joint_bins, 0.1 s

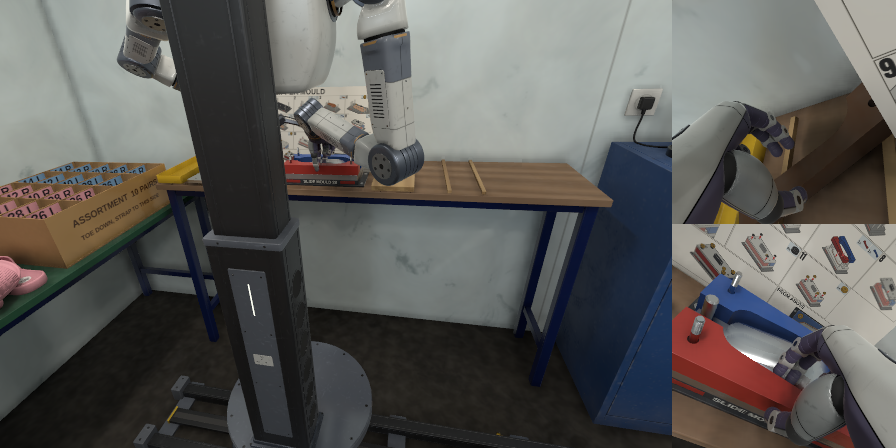R joints 0 10 -51 114 -27 -77 57, 400 0 892, 11 7 -99, 99 -6 11, 32, tips 13 23 124, 23 70 125, 4 70 126, -10 43 56, -22 42 51. L joints 65 51 -105 92 19 -69 101, 572 366 890, 5 22 -97, -86 -49 -15, 40, tips 15 -19 124, 24 -74 125, 6 -74 126, -10 -40 66, -22 -39 59. Torso joints 844. Base. Camera -680 -310 1234, 87 21 -45, 21 -98 -5

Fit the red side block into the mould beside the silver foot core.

131 129 129 139 132 116 124 108 128 126 128 128 130 128 128 129 128 128 127 130 128 128 129 129 136 128 138 126 133 124 82 128 126 128 128 130 128 128 130 128 128 128 128 128 128 128 128 128 128 128
